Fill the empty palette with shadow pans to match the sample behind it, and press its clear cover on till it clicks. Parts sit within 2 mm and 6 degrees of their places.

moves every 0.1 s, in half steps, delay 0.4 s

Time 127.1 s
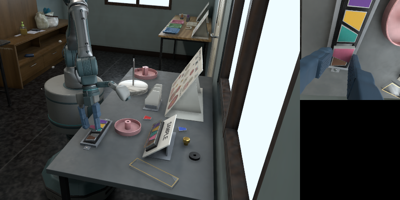C526 R447650473515596475597480483034e413524555

R502516500496500490500
R498510504
R498506504
R498502502
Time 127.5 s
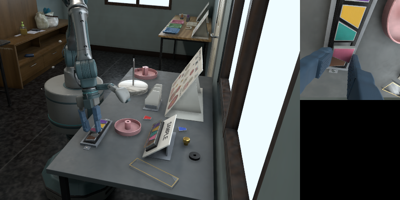C526 R449654471519595475595476482034e414526551

R496502502502500504500
R496504504503500512500
R500504502503500518512
R502502502501500512500
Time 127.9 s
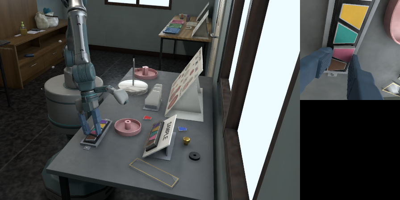C526 R449656471522594473595473483034e413526550

hold
R498498502500500500500
hold
R500496502
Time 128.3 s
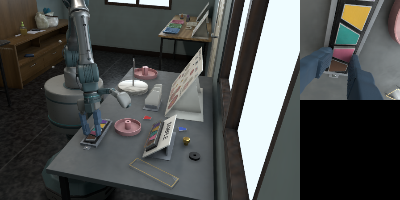C526 R448657471513596475597483482034e416527550

R502496502
hold
hold
hold
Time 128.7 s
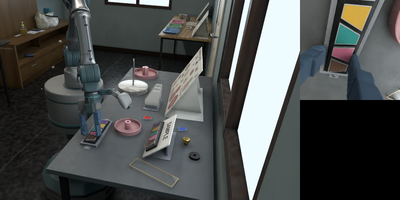C526 R448657471513596476597483482046e416527549

R500488502500500500520
R502476500498498500500
R506464496492490500500
R514458491484478501500
R533456478482470503500
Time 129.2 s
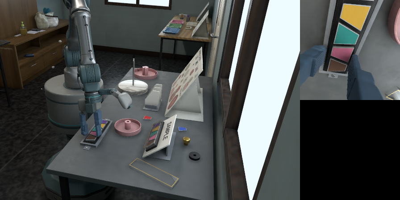C526 R449656471513596476597483482046e416527550

R552456462482468505500
R568464449484466507500
R579472444486464509500
R583478442488464509500
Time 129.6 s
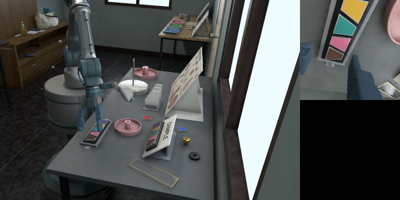C526 R452648468516594469598483498066e416525554

R585482442488464507500
R585486442490464508500
R585490442492464508500
R585494442492464508500
